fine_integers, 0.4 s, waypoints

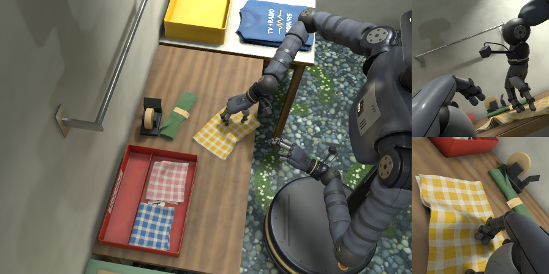R 494 -170 796, 0 0 -100, 97 24 0, 47, tips 15 16 124, 23 78 126, 7 77 126, -10 40 66, -21 39 60. L 333 -44 831, 80 -41 -44, -47 3 -88, 56, tips 15 -11 124, 24 -83 125, 7 -83 125, -10 -40 66, -22 -39 59. Base. Camera 555 765 2099, 3 -54 -84, -99 -11 3
49428,-17014,79582,19407,24680,13,4675,1511,1596,12415,2333,7825,12592,689,7717,12556,-962,3983,6576,-2145,3865,5980,33335,-4389,83098,-14015,18650,-13124,5637,1506,-1122,12408,2400,-8252,12515,663,-8265,12517,-992,-4008,6609,-2163,-3925,5914,0,0,0

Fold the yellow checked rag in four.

48025,-16649,79118,21812,22723,-168,4627,1464,1559,12431,2328,7649,12545,590,7616,12557,-965,3978,6570,-2128,3859,5982,33382,-4409,83082,-14019,18654,-13119,5658,1470,-1150,12406,2398,-8273,12516,659,-8221,12522,-994,-4011,6625,-2096,-3949,5832,-6,0,1
